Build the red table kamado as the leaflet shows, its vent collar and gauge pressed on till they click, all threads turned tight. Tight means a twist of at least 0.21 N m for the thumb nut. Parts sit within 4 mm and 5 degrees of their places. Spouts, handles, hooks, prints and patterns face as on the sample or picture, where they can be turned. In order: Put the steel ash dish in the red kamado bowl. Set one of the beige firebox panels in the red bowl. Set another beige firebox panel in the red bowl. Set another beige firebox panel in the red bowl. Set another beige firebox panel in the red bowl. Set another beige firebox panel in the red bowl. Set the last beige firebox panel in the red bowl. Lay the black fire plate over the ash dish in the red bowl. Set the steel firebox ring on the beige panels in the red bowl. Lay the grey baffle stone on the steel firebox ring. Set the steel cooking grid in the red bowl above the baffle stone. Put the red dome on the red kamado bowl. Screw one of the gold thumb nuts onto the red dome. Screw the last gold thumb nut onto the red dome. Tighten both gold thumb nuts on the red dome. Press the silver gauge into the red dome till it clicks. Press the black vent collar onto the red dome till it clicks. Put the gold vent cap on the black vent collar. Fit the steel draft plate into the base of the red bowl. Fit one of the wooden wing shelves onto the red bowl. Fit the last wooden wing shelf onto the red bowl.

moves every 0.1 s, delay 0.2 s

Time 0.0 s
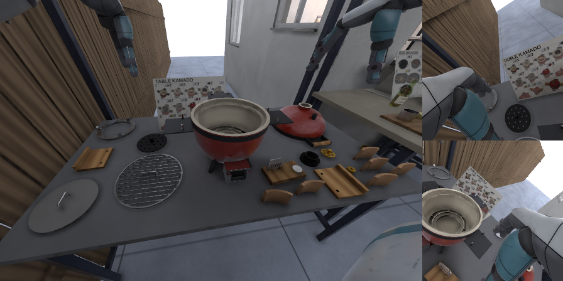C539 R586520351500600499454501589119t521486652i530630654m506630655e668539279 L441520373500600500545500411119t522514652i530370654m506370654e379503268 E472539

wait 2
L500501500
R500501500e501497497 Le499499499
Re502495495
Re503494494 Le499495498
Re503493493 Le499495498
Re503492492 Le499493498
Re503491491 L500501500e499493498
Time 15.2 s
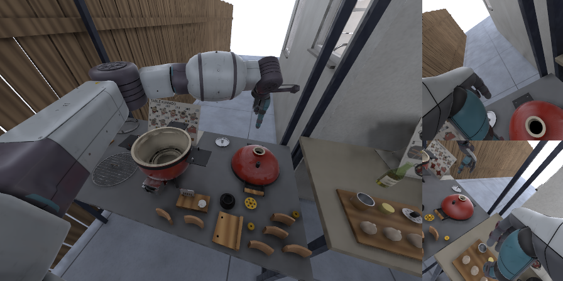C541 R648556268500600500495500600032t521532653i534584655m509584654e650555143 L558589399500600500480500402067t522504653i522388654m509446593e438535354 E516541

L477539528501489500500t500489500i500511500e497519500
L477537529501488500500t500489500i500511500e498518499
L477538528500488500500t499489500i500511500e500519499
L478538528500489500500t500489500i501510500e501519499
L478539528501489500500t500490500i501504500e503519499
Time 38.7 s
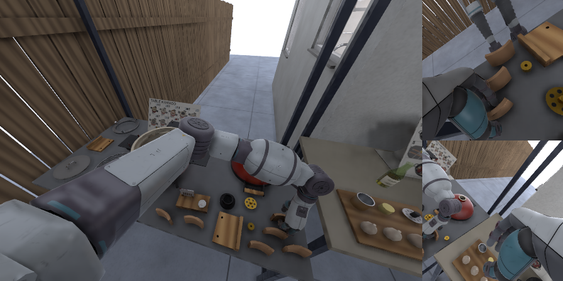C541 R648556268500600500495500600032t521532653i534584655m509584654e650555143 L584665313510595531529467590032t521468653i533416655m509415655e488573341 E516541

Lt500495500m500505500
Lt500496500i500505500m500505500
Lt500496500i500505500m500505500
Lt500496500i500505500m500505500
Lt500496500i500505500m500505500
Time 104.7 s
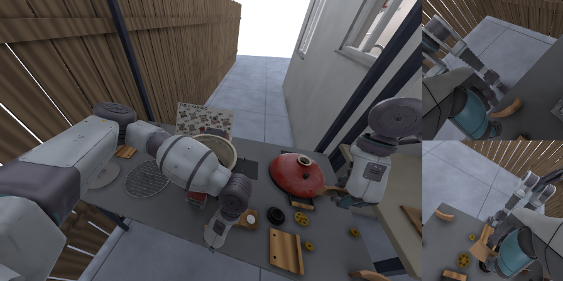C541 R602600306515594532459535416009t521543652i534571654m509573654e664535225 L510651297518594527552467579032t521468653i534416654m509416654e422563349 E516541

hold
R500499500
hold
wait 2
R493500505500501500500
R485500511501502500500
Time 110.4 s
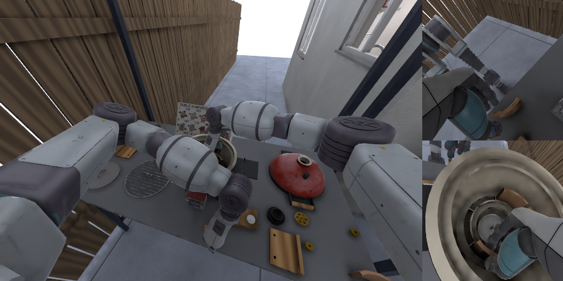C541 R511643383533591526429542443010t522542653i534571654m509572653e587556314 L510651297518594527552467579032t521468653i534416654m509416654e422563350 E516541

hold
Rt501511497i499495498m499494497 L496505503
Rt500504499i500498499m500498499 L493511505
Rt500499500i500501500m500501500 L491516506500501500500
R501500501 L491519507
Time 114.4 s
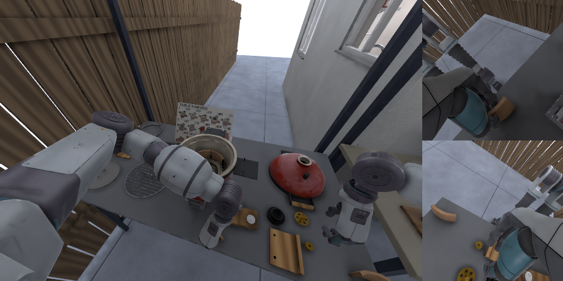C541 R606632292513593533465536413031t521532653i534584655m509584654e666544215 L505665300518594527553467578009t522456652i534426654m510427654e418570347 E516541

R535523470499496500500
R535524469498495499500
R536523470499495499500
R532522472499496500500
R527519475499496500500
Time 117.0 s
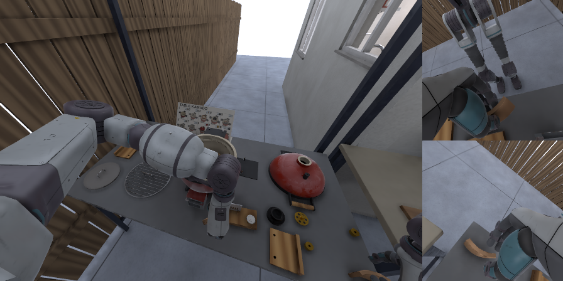C541 R636653265508595532479532408031t521532653i534584655m509584654e664544180 L505640303498594535498465594009t522456652i534426654m509427654e408559346 E516541

L500481504501481500500
L501482504501481500500
L501482504501481500500
L501482504501481500500
L501482504501482500500
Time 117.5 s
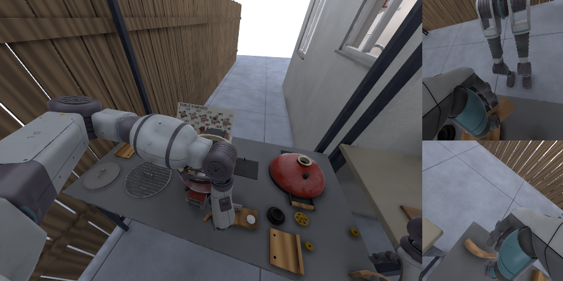C541 R636653265508595532479532408031t521532653i534584655m509584654e664544180 L505630305486593533465464587009t522456652i534426654m509427654e402555345 E516541

L501482504500482500500e493489498
L501483504500481500500e492488498
L500483505501481500500
L500483505501481500500
L500484506500481501500
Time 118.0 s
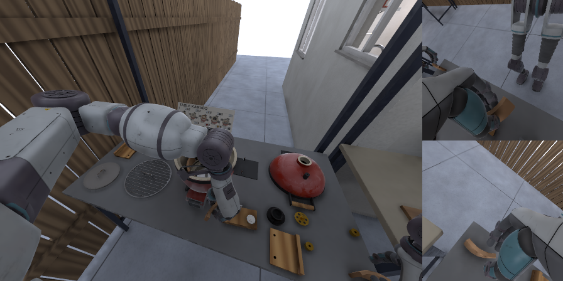C541 R636653265508595532479532408031t521532653i534584655m509584654e664544179 L505620307475593527437464569009t522456652i534426654m509427654e398550344 E516541

L500484506500482501500
L501484507501482500500
L500485507501481500500
L500486507500481501500e494489498
R500500500 L500486508500481501500
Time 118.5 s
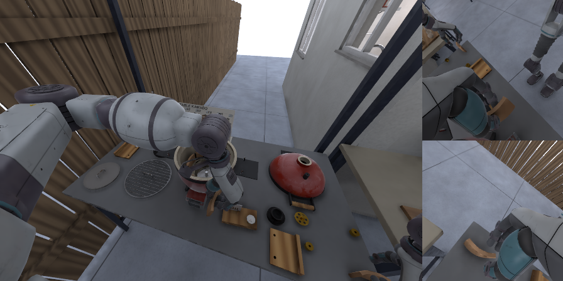C541 R636653265508595532479532408031t521532653i534584655m509584654e664544179 L505611310467593517417463542009t522456652i534426654m509427654e394545342 E516541

L500486509501481500500
L499487509501482500500
L499488509500482501500
L499490509500484501500
L500492508500486500500
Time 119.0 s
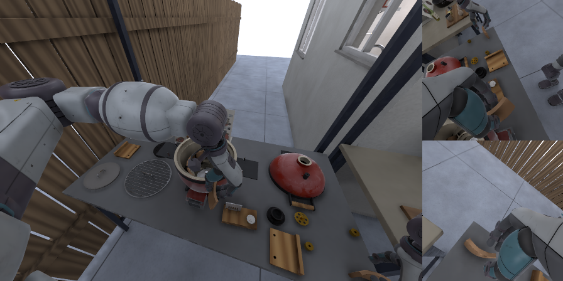C541 R636653265508595532479532408031t521532653i534584655m509584654e664544180 L504604314462592504408462511009t522456652i534426654m509427654e391541341 E516541

L500494506500490500500
L499496504501494501500e499494500
L499498502501497501500e500495500
L500499500500499500500t501488497m499509496e499498500
hold
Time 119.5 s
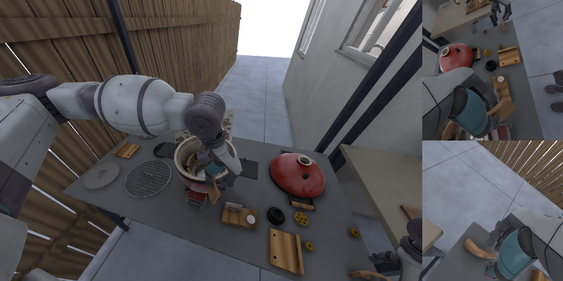C541 R636653265508595532479532408031t521532653i534584655m509584654e664544179 L504601317461592497408461492009t522456652i534426654m509427654e389538340 E516541

hold
L500497502500498500500
L500497503500495500500
L499496506500491500500
L499495508500487501500
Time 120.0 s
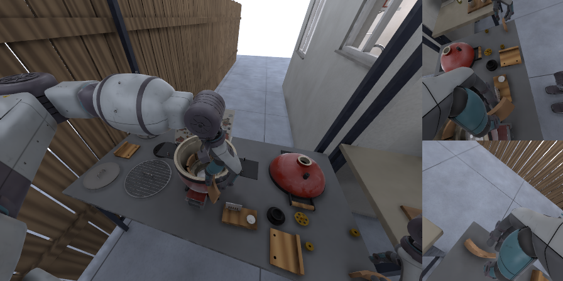C541 R636652265508595532479532408031t521532653i534584655m509584654e664544179 L504600317461592495409461490009t521456653i534426654m509427654e389538340 E516541

L499493511500484501500
L499493513500483500500
L498494515500482500500
L497495515500481501500e497494498
L497497517500481501500e497494498
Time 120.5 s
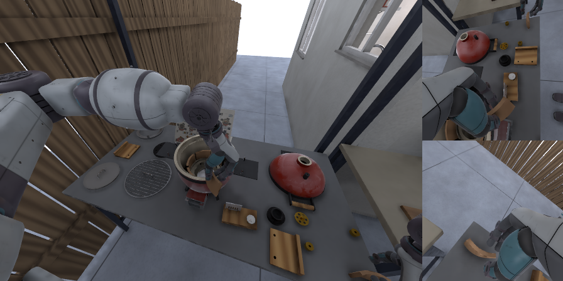C541 R636653265508595532479532408031t521532653i534584655m509584654e664544179 L504597322463592485415460466009t521456653i534426654m509427654e387536339 E516541

L497498518500481501500e497496498
L497499518500481501500e496498498
L497500519501481500500e495499497
L496500519501482500500e495499497
L496501519500482501500
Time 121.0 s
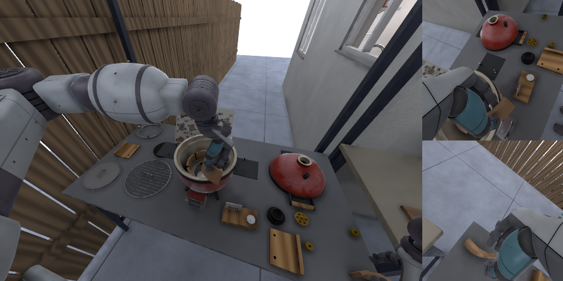C541 R636653265508595532479533408031t521532653i534584655m509584654e664544179 L502596331470591472433459438009t521456653i534426654m509427654e385535338 E516541

L497501519500481501500
L497501518500481500500
L496502518500482500500
L496503517500482500500
L496503518500481501500e502498501
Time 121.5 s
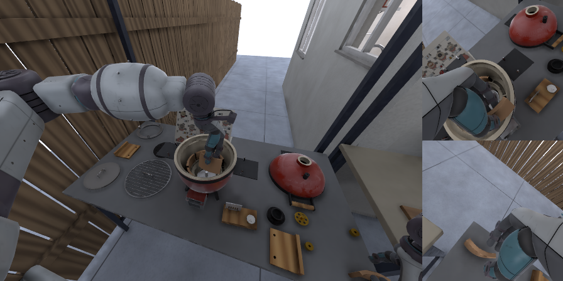C541 R636653265508595532479532408031t521532653i534584655m509584654e664544180 L501597341482591462459458419009t521456653i534426654m509427654e384535337 E516541

L496504518500481501500e501498501
L497506517500481500500e500501500
L497509515500482500500e500504500
L496513514500482500500e500505500
L497519512500482500500
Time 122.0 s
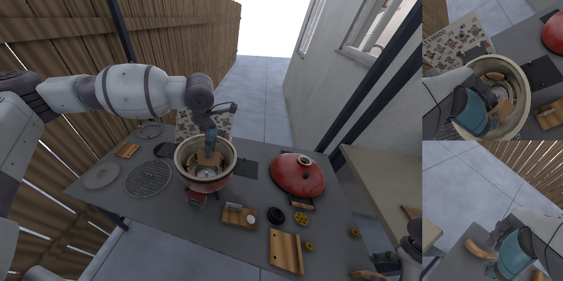C541 R636653265508595532479533408031t521532653i534584655m509584654e664544179 L500599350496590457490457410009t521456653i534426654m509427654e383536337 E516541

L499531505500485500500
L501543498500490501500
L501545494500495501500e504518502
L502540493e504515502
L502535494e502515501
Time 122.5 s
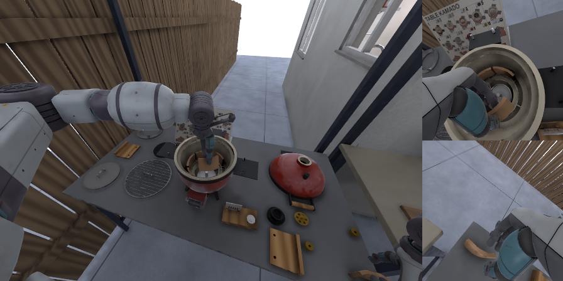C541 R636653265508595532479532408031t521532653i534584655m509584654e664544180 L500616353507590457514456411009t521456653i534426654m509427654e385542337 E516541

L501533494e502516500
L500525497e500512499
L500519498e501508500
L500511499
hold
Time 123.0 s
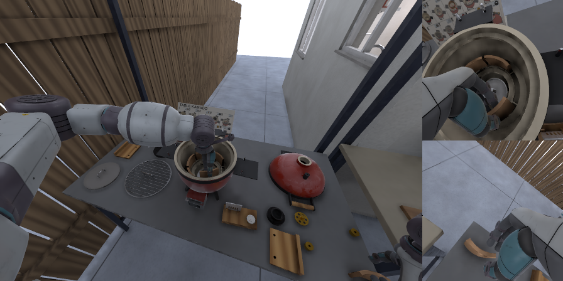C541 R636653265508595532479532408031t521532653i534584655m509584654e664544180 L500633351507590457514456411009t521456653i534426654m509427654e387550338 E516541

L500499499
hold
hold
hold
L500501500502500499500
L500502500504501499500
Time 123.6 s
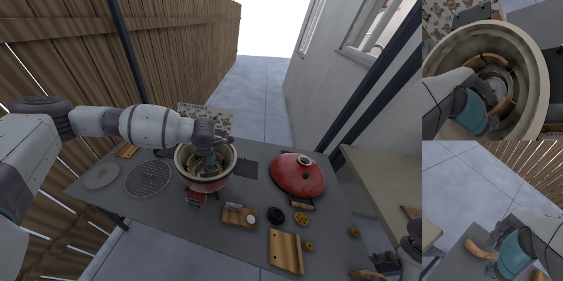C541 R636653265508595532479532408031t521532653i534584655m509584654e664544180 L500635351507590457514456411009t521456653i534426654m509427654e387551338 E516541

L499503500504501499500
L499503500504501499500
L499505499503500499500
L500505500
L500505500
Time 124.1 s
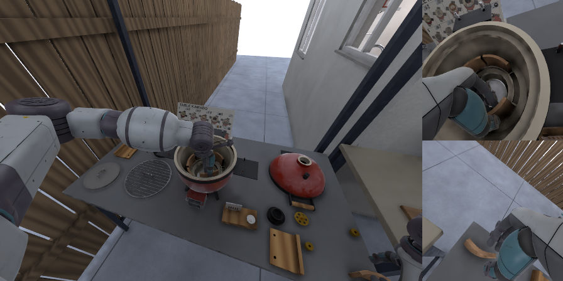C541 R636653265508595532479532408031t521532653i534584655m509584654e664544180 L500636351508592462513461409009t521456653i534426654m509427654e386552337 E516541

L500505500
L500505500
L500504500
L500504498499500500500
L500504497498500500500t500487496i499506498m499509495
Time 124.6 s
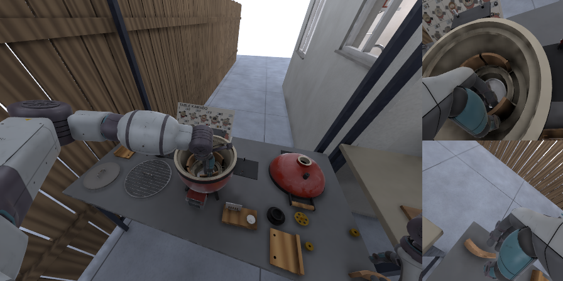C541 R636653265508595532479532408031t521532653i534584655m509584654e664544179 L500639351509593463513462408009t521456653i534426654m509427654e385554337 E516541

L501504497497500499500
L501503497497500499500
L501502498497500499500
hold
L500501499
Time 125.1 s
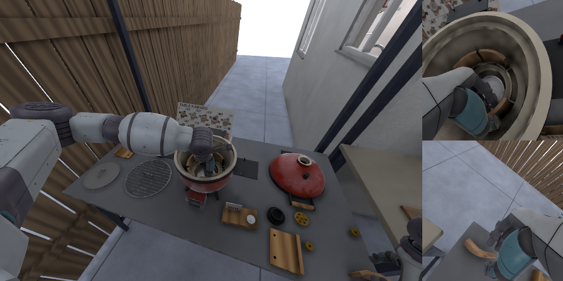C541 R636653265508595532479532408031t521532653i534584655m509584654e664544179 L500641349509591460512459410009t521457653i534426654m509428653e385555337 E516541

hold
hold
R504505499 Lt500493498i499503499m500504498
R508511498 Lt500499500i500500501m500500501
R510516497 Lt500501500i500499500m500499500
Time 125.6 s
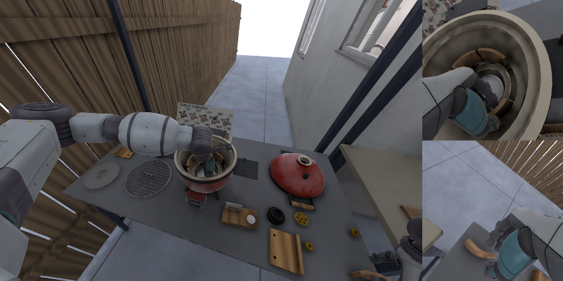C541 R636653265508595532479532408031t521532653i534584655m509584654e664544180 L501641349510591459512458410009t521457653i534426654m509428653e385555337 E516541

R510518497
R507518498 Lt500500499i500499499m500499499
R502517499 L500499500i500498500m500498500
R500515500 L500492501t500502499i500496500m500496500
R500512500t500501500i500498500m500499500 L500483502t500502500e499489501
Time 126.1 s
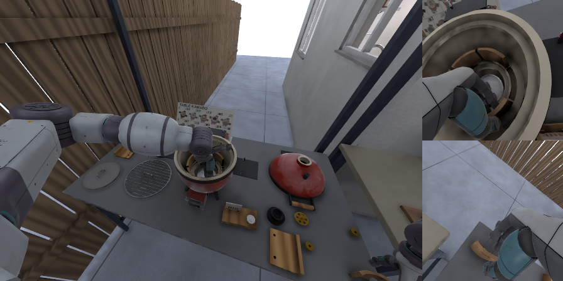C541 R641661264507595531479532408031t521532653i534584655m509584654e664545181 L501641349510590458512457410014t521460653i534425654m509427653e385556337 E516541

R500507500t500505500i500495500m500496500 L498473506i500499500m500499500e497484500
L495467512500501501500t500502500m500500501e495482499
Rt500504500i500495500m500496500 L487466521501505501500t500501500m500499501e489482495
Rt500503500i500495500m500496500 L479468528503508500500i500500501m500498501e481482489
Rt500503500i500495500m500496500 L472472532504510500500i500499501
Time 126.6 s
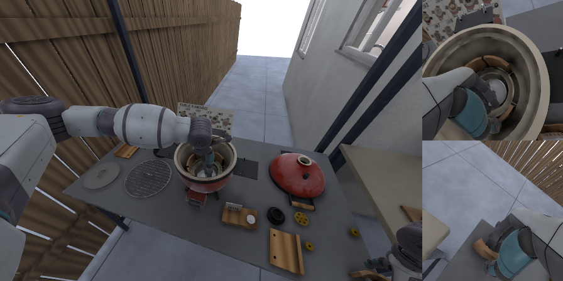C541 R641666264507595532479532408024t521536653i534580655m509581654e665547183 L499631352509591459512458410019t521462653i534422654m509423653e384550337 E516541

Rt500503500i500495500m500495500 L469475533504512501500
Rt500504500i500494500m500495500 L468478532504512501500
Rt500504500i500499500m500495500 L469476533504512500500m500499500
Rt500502499i499498499m500499499 L469477532504512500500e479489483
Rt501509497i499495498m500497498 L468479533504513500500e481489484
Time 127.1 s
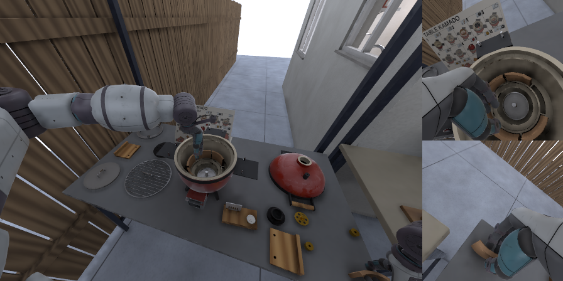C541 R641666264508595532479532408014t521540653i534573655m509574654e665547183 L485616369501593464495464407021t521463653i534421655m509422654e373542329 E516541

Rt502515495i498492497m499495497 L467481534505513499500e483493484
Rt502517495i498491497m499493497 L465487535505514499500e485498485
R500500500 L464494535505514499500e485500485
Rt502514496i499491497 L465502535505515499500e487503487
Rm500492497 L466510535505515498500e489505489
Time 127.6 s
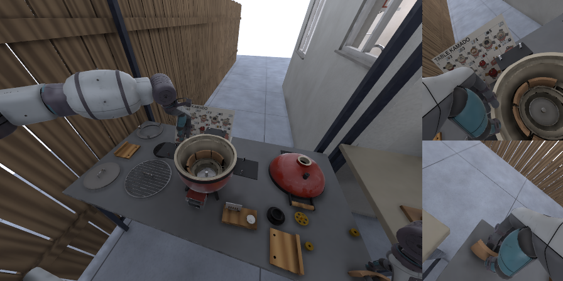C541 R641666264507595532479533408010t521543652i533572655m509573654e665547183 L467606388494596472471472408021t521463653i534421655m509421654e362538321 E516541

L467517534505515498500
L468525531505514498500
L471530528505513497500
L472535526504513497500
L473537525504512498500
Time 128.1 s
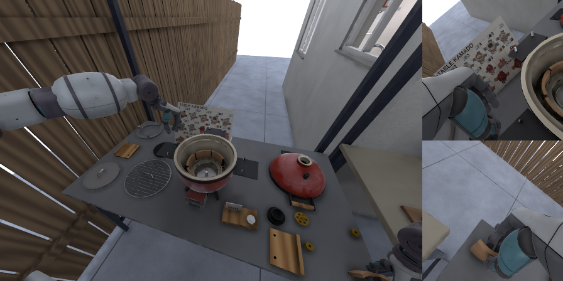C541 R641666263508595532479532408009t521543652i534572654m510573654e665547183 L449612407491598483446481418021t521463653i534421655m509421654e358541316 E516541

L474538525504512498500e505512504
L475538525504512497500e507513506
L475537525504512497500
L474539524504513497500
L474537526504513497500
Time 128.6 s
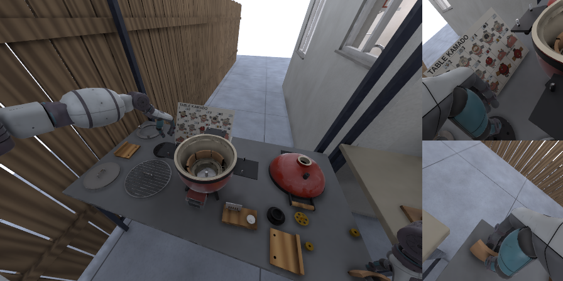C541 R641666264507595532479533408009t521543652i534571654m510573654e665547183 L435631422493599492428489432021t521463653i534421655m509421654e360549317 E516541

L474537525503512497500
L477534523503511497500
L480530520503510498500
L485522515502508499500
L490514510502505499500
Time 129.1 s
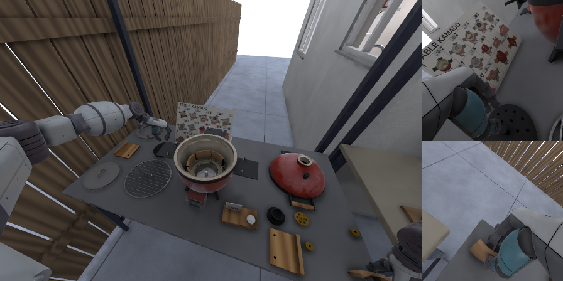C541 R641666263508595532479532408009t521543652i534571654m510573654e665547183 L422651436498600498414497449021t521463653i534421655m509421654e369563324 E516541

L495506505501502500500
hold
hold
L500500499
Li500499500
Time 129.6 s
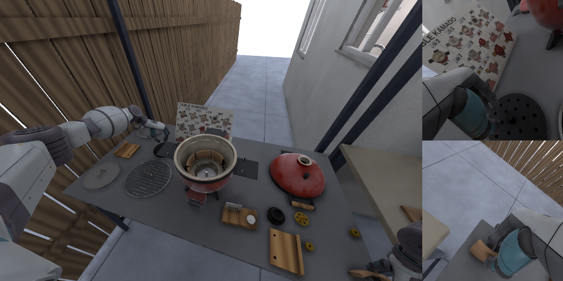C541 R641666263507595532479532408009t521543652i534571654m510573654e665547183 L417658441500600500410500457021t521463653i534421655m509421654e377569328 E516541

Lt500506502i499492502m499504498
Lt500521503i497476503m498518483
Lt500537501i495462501m498525462
Lt501541498i492461497m500516452
Lt501531496i493474495m501503462
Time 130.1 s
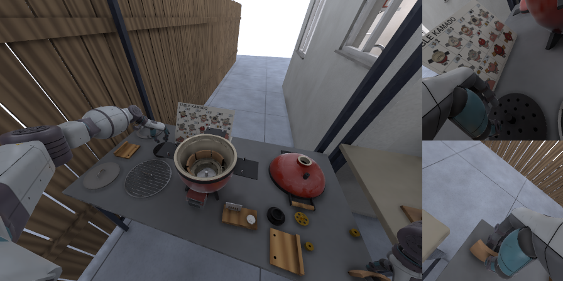C541 R641666263507595532479532408009t521543652i534571654m510573654e665547183 L417658440500600500410500456031t521470655i533411657m508428649e377569328 E516541

Li493488496m501500479
Lm501501491
hold
hold
R500492500 Lt500493501i500509502
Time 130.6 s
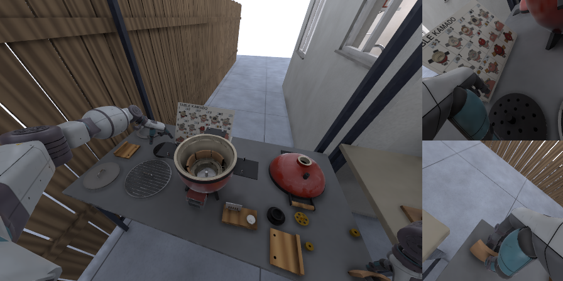C541 R641666263507595532479532408009t521543652i534571654m510573654e665547183 L417658440500600500410500456085t522513652i522371653m508445595e377569328 E516541

R499483501 Lt500489501i500513502
R491473506501503500500 Lt500488501i500514501
R482468512501506500500 Lt499489500i500511500
R472468520501510500500e502497515 Lt499489500i500510500
R465472526500513500500e504497526 Lt500489500i500510500
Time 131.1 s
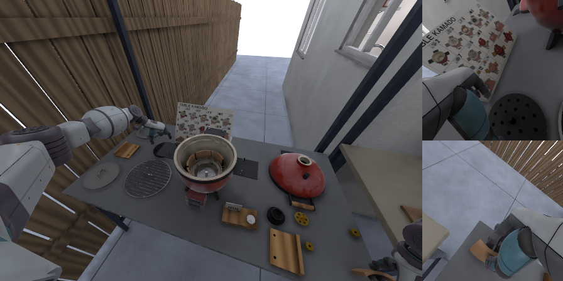C541 R639659264508594532477533408009t521543652i534571654m510573654e664545181 L417658440500600500410500456068t522503653i521384655m509445593e376569328 E516541

R462473529500514500500 Lt500489500i500510500
R462474528501514500500 Lt500489500i500511500
R461474528501514500500 Lt500489500i500511500
R461473528501514501500 Lt500490500i500511500
R461473528501514501500 Lt500491500i500505500
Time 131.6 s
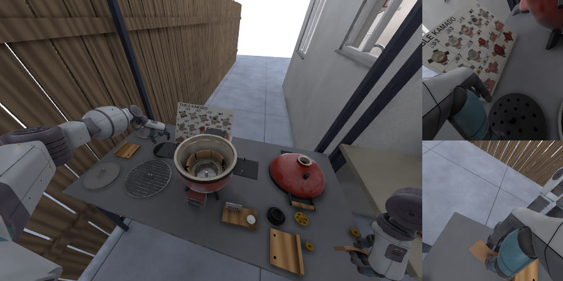C541 R622644277516594530457535417009t521543652i534571654m510573654e666545193 L417659440500600500410500456043t521486653i521400655m509445593e377569327 E516541

R462474528501514500500e499495538 Lt500493500i501505500
R462474529501514500500e497494541 Lt500499500i500505500m500500499
R462473529501514500500e495494542 Li500501500
R461473528501514500500e494493541 Lt500499500i499500500
R462473528502514500500e492492541 L500500500t500496499i500504499
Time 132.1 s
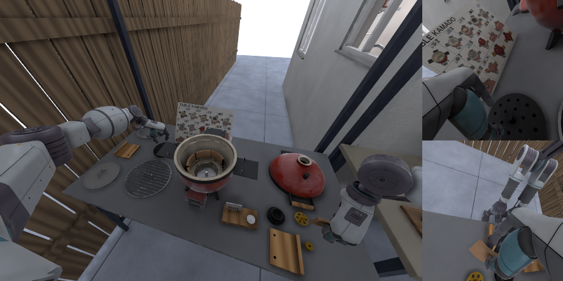C541 R602629293525593526437536431009t521543652i534571654m510573654e666543214 L417658440500600500410500456025t521474653i522412655m509445593e377569328 E516541

R462473528502514500500e490491541 Lt501489498i502511498m500500497
R462474529501514500500e488492543 Lt500499500i500499500m500500501
R462473529501514500500e486489543
R462474528501514500500e484489542 Le500498501
R462473529501514500500e482487541
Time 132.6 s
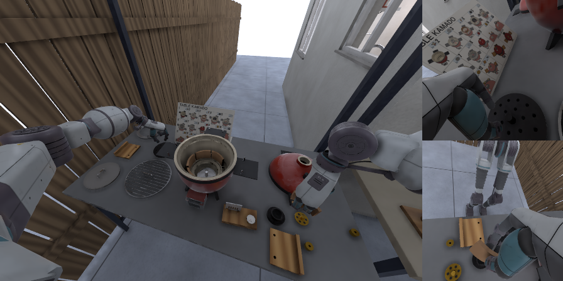C541 R582614309533592520422539451009t521543652i534571654m510573654e661539238 L417658441500600500410500456016t522468652i523418654m509446591e377569328 E516541

R461474529501513500500e480486541
R461477529501514500500e477487541
R460479530501514500500t501514496i498493498m499492496e475488540
R459484531501515500500e471488541
R458489532501515499500e469490541
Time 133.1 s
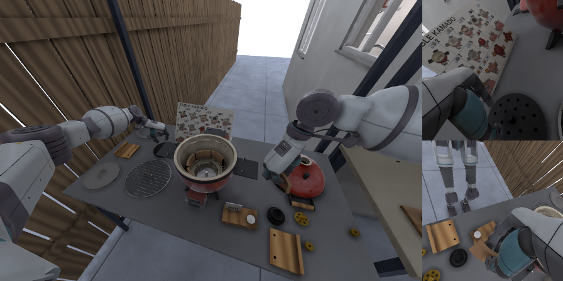C541 R561601324538592511412540474009t521543652i534571654m510573654e651532262 L417658441500600500410500456023t521472653i522412654m509445593e377568328 E516541

R457494532501515499500e467493540
R457498532501515500500e465494538
R457504533501514500500e463497537
R458508533501514499500e462500535
R459513532501514499500e461502533
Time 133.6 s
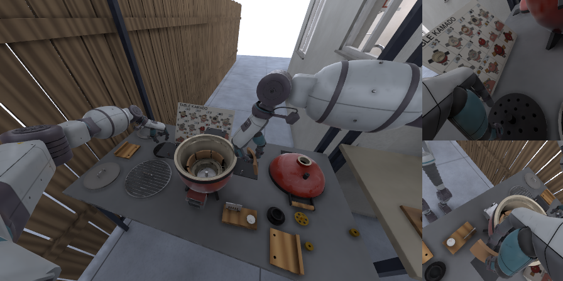C541 R539596341542591500409542500009t521543652i533572655m509573654e634527284 L417659441500600500410500456023t521472653i522412654m509445593e377569328 E516541

R460516531501514499500e462505530
R461520530501514500500e461509528
R465525529501512500500e464511524
R480536520501509500500e477517515
R495547509501505500500e492524506
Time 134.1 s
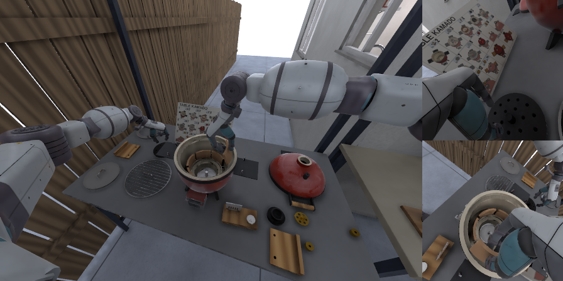C541 R516602358542590488413544524009t521543652i533572655m509573654e612528302 L417658440500600500410500456023t521472653i522412654m509445593e377568328 E516541

R506546502501502500500e501524500
R510541499e504521498
R508536499e505519497
R505534498e503518498
R503526499
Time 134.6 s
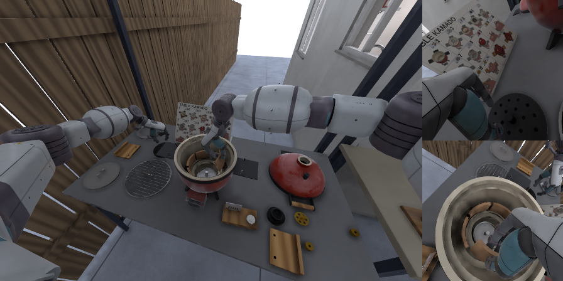C541 R512624364541590484416544533009t521543652i533572655m509573654e605539307 L417658441500600500410500456023t521472653i522412654m509445593e377568328 E516541

R502519499
R502510500
hold
hold
hold
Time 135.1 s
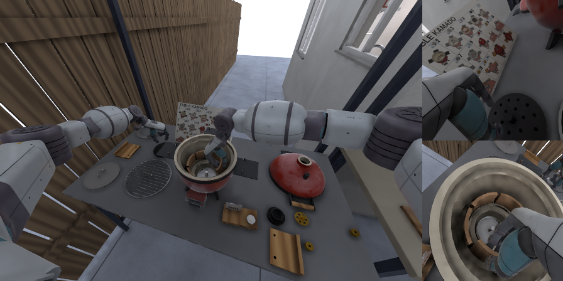C541 R514636363541590485416544532009t521543652i533572655m509573654e606546306 L417659441500600500410500456023t521472653i522412654m509445593e377568328 E516541

hold
R499501500500500502500
R499502501500499504500
R499503500500499505500
R499504500500499504500
R499505500
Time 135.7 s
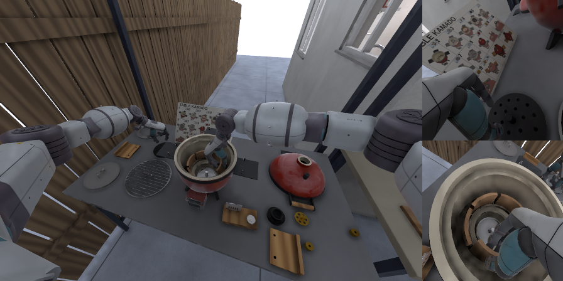C541 R514637363539591485415541532009t521543652i533572655m509573654e607547306 L417659441500600500410500456023t521472653i522412654m509445593e377568328 E516541

R500505500500500501500t500512496i499491497m499491496
R500505500
R500505500
R501504500
R501504500500500499500
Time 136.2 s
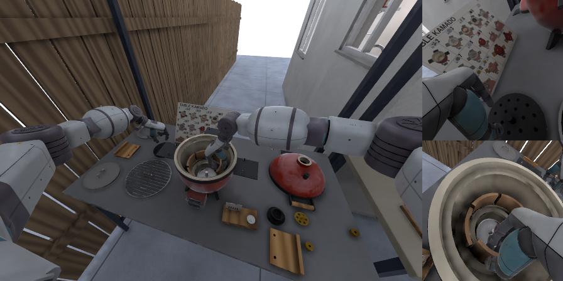C541 R513640363535593485413538531009t521543652i534571655m509573654e609551305 L417659441500600500410500456023t521472653i522412654m509445593e377568328 E516541

R502504500500500498500
R502504499499500497500
R503503499499500497500
R503503499499500497500
R503502499
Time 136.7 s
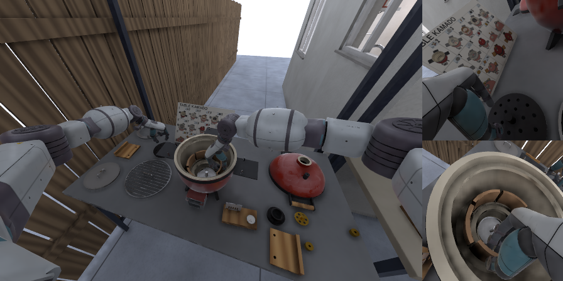C541 R514642363537592485414540531009t521542652i534571655m509573654e608551305 L417658441500600500410500456023t521472653i522412654m509445593e377568328 E516541

hold
Rt501515496i499493498m499493497
hold
R500500500500500500500
hold
